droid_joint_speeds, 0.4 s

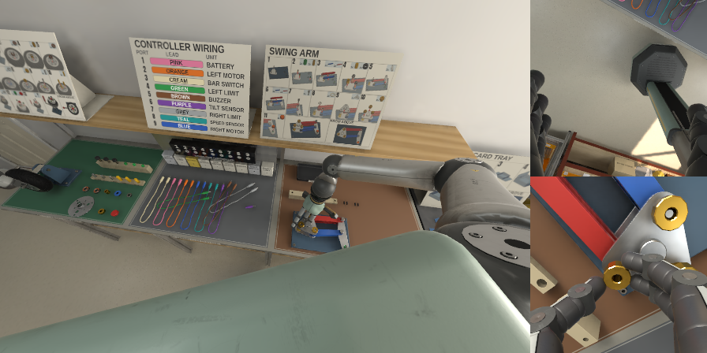R joints 48 57 -83 109 -68 -30 8, 377 -278 890, 0 0 -100, -60 80 0, 21, tips 0 -21 145, 23 12 147, 0 18 147, -23 99 133. L joints 9 139 5 117 -77 50 -148, 361 428 1402, 0 0 -100, 0 -100 0, 126, tips 0 76 145, 23 -74 147, 0 -74 147, -23 -74 147. Torso joints 923. Base. Head -13 56. Camera 123 -16 1638, 54 -13 -83, -22 -97 0

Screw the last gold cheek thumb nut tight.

[-0.16, 0.01, 0.21, -0.03, -0.06, -0.03, 1.54, 0.99, 0.000, 0.053, -0.020, 0.000, -0.027, -0.016, 0.000, -0.040, -0.017, 0.000, -0.024, 0.021, 0.00, 0.00, 0.00, 0.00, 0.00, 0.00, 0.00, 0.00, 0.000, 0.000, 0.000, 0.000, 0.000, 0.000, 0.000, 0.000, 0.000, 0.000, 0.000, 0.000, 0.000, 0.000, 0.000, 0.000, 0.00, 0.00]
